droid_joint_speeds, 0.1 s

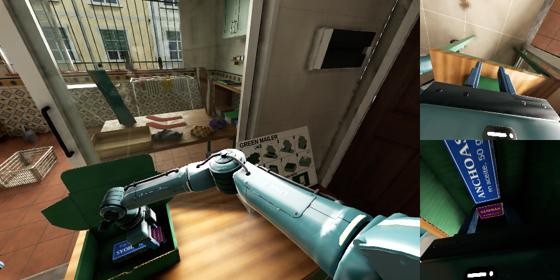R joints 79 -6 -106 68 80 -88 -15, 445 36 50, 2 -27 -96, 100 3 1, 54. L joints 73 72 -76 106 -95 90 -54, 420 365 161, -1 -1 -100, 100 4 -1, 36. Torso joints 409. Base. Camera 113 -34 582, 81 -32 -50, -37 -93 0

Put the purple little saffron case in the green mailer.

[0.00, -0.01, 0.00, -0.02, 0.00, -0.01, -0.01, 0.55, 0.00, 0.01, 0.00, 0.00, 0.00, 0.00, -0.01, 0.67, 0.000, 0.000, 0.000, 0.00]
